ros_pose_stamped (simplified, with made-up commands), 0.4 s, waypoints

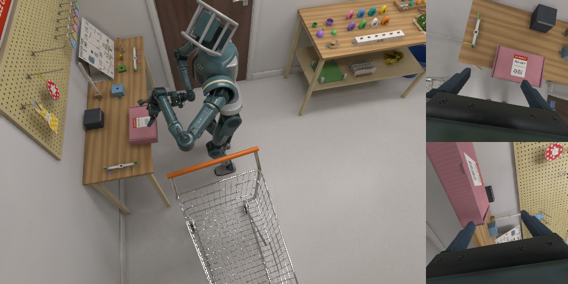R 406 -67 907, 100 0 1, -1 0 100, 100. L 457 173 1086, 49 0 -87, -2 -100 -1, 110. Base. Camera 201 1154 2412, -5 -49 -87, -98 18 -4
right_pose: {position: {x: 0.4061, y: -0.0675, z: 0.9068}, orientation: {x: 0.497, y: 0.499, z: 0.501, w: 0.503}}
right_gripper: {position: 0.0999}
left_pose: {position: {x: 0.4569, y: 0.1735, z: 1.0856}, orientation: {x: -0.968, y: 0.009, z: -0.251, w: 0.003}}
left_gripper: {position: 0.1100}
base: {forward: 0.0000, left: 0.0000, turn_left: 0.000}

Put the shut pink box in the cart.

right_pose: {position: {x: 0.4125, y: 0.0508, z: 0.8353}, orientation: {x: 0.503, y: 0.497, z: 0.494, w: 0.506}}
left_pose: {position: {x: 0.4568, y: 0.1734, z: 1.0851}, orientation: {x: -0.968, y: 0.009, z: -0.251, w: 0.003}}
base: {forward: 0.0002, left: -0.0001, turn_left: 0.000}
